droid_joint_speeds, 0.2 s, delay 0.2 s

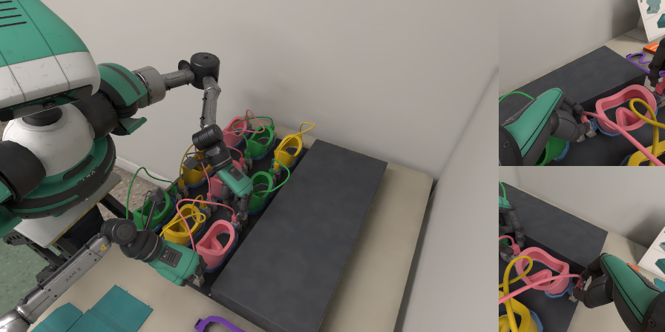R joints 83 51 -82 133 42 -71 91, 448 -25 15, -1 34 -94, 100 3 0, 4, tips 16 34 124, 16 60 125, 7 45 63, -10 43 56, -22 42 51. L joints 87 74 -84 137 50 -59 75, 461 152 21, 2 -25 -97, -100 3 -3, 3, tips 15 -34 125, 16 -59 126, 7 -45 63, -10 -43 56, -22 -42 51. Torso joints 177. Base. Camera 756 -361 740, -32 66 -67, 90 44 0

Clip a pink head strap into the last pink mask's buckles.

[0.00, 0.00, 0.00, 0.00, 0.00, 0.00, 0.00, 1.00, 0.000, 0.000, 0.000, 0.000, 0.000, 0.000, 0.000, 0.000, 0.000, 0.000, 0.000, 0.000, 0.000, 0.000, 0.000, -0.01, 0.00, 0.00, 0.00, -0.01, 0.01, 0.00, 1.00, 0.000, 0.000, 0.000, 0.000, 0.000, 0.000, 0.000, 0.000, 0.000, 0.000, 0.000, 0.000, 0.000, 0.000, 0.000, 0.000, 0.000, 0.000, 0.00]
